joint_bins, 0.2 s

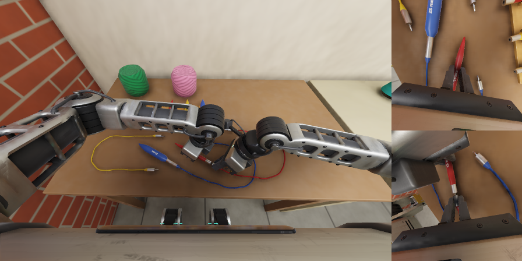R joints 46 53 -75 133 -115 64 19, 279 -73 24, -1 48 -88, 82 -49 -28, 11. L joints 67 10 -92 108 -119 106 156, 329 15 25, 13 23 -96, 86 -51 0, 13. Torso joints 388. Base. Head 0 54. Camera 113 0 451, 59 0 -81, 0 -100 0

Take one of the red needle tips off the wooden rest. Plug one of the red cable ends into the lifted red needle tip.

128 124 128 125 126 127 128 0 127 127 129 127 129 126 128 1 128 128 128 128 128 128
